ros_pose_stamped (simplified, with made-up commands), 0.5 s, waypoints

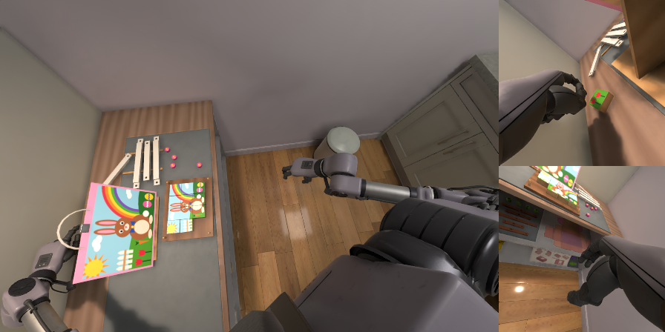R 259 -329 95, 0 0 -100, 85 52 0, 60, tips 15 9 124, 24 84 125, 5 84 125, -11 40 66, -27 38 59. L 602 489 69, 35 2 -94, -82 49 -29, 0, tips 35 -80 94, 27 -111 121, 5 -40 69, -11 -37 63, -27 -36 60. Base. Head -39 69. Camera 203 -36 828, 28 -23 -93, -63 -77 0
right_pose: {position: {x: 0.2595, y: -0.3291, z: 0.0951}, orientation: {x: -0.489, y: -0.873, z: 0.000, w: 0.000}}
right_gripper: {position: 0.0603}
right_thumb: {thumb_x: 0.0153, thumb_y: 0.0090, thumb_z: 0.1244}
right_index: {index_x: 0.0239, index_y: 0.0842, index_z: 0.1255}
right_middle: {middle_x: 0.0050, middle_y: 0.0843, middle_z: 0.1254}
right_ring: {ring_x: -0.0113, ring_y: 0.0402, ring_z: 0.0662}
right_little: {little_x: -0.0271, little_y: 0.0380, little_z: 0.0591}
left_pose: {position: {x: 0.6025, y: 0.4885, z: 0.0685}, orientation: {x: -0.497, y: 0.849, z: -0.079, w: 0.159}}
left_gripper: {position: 0.0000}
left_thumb: {thumb_x: 0.0347, thumb_y: -0.0800, thumb_z: 0.0943}
left_index: {index_x: 0.0266, index_y: -0.1113, index_z: 0.1207}
left_middle: {middle_x: 0.0050, middle_y: -0.0395, middle_z: 0.0694}
left_ring: {ring_x: -0.0111, ring_y: -0.0372, ring_z: 0.0626}
left_little: {little_x: -0.0267, little_y: -0.0362, little_z: 0.0603}
base: {forward: 0.0000, left: 0.0000, turn_left: 0.000}
head: {pan: -0.687, tilt: 1.199}

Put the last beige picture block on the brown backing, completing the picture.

right_pose: {position: {x: 0.2592, y: -0.3293, z: 0.0951}, orientation: {x: -0.490, y: -0.872, z: -0.001, w: 0.001}}
right_thumb: {thumb_x: 0.0154, thumb_y: 0.0091, thumb_z: 0.1244}
right_index: {index_x: 0.0243, index_y: 0.0844, index_z: 0.1255}
right_middle: {middle_x: 0.0050, middle_y: 0.0847, middle_z: 0.1255}
right_ring: {ring_x: -0.0114, ring_y: 0.0402, ring_z: 0.0663}
right_little: {little_x: -0.0272, little_y: 0.0380, little_z: 0.0592}
left_pose: {position: {x: 0.6005, y: 0.4859, z: 0.0391}, orientation: {x: -0.497, y: 0.849, z: -0.079, w: 0.159}}
left_thumb: {thumb_x: 0.0325, thumb_y: -0.0786, thumb_z: 0.0937}
left_index: {index_x: 0.0266, index_y: -0.1104, index_z: 0.1211}
left_middle: {middle_x: 0.0050, middle_y: -0.0401, middle_z: 0.0638}
left_ring: {ring_x: -0.0112, ring_y: -0.0370, ring_z: 0.0589}
left_little: {little_x: -0.0267, little_y: -0.0360, little_z: 0.0549}
base: {forward: -0.0001, left: -0.0002, turn_left: 0.001}
head: {pan: -0.684, tilt: 1.198}
